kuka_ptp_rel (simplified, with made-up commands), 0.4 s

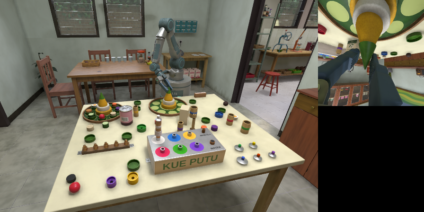R joints 40 23 139 79 53 -147, 431 -79 175, 52 58 -62, -66 74 15, 31. Torso joints 269. Base. Camera 1794 -158 694, -89 -1 -45, -2 100 1

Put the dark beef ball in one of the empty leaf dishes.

PTP_REL {A1 0.00, A2 0.16, A3 -0.14, A4 0.01, A5 0.00, A6 -0.03}
GRIP(39.2)
